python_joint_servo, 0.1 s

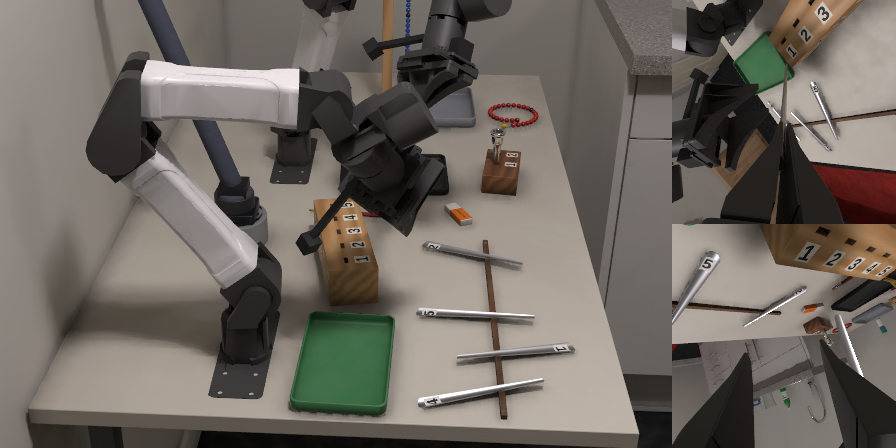R joints 6 -36 131 54 52 -30, 245 -192 150, 34 66 -67, -77 60 20, 60. L joints 45 20 62 75 55 4, 263 -45 231, -18 -62 -76, 69 46 -55, 4. Camera 269 -1410 815, -7 87 -48, 100 7 -1
right.servo_j([0.100, -0.627, 2.279, 0.949, 0.899, -0.526])
right.gripper.move(0.060)
left.servo_j([0.788, 0.358, 1.080, 1.312, 0.963, 0.063])
left.gripper.move(0.004)

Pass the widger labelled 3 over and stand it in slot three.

right.servo_j([0.081, -0.529, 2.224, 1.046, 0.926, -0.540])
left.servo_j([0.861, 0.347, 1.058, 1.356, 1.059, 0.016])
left.gripper.move(0.000)
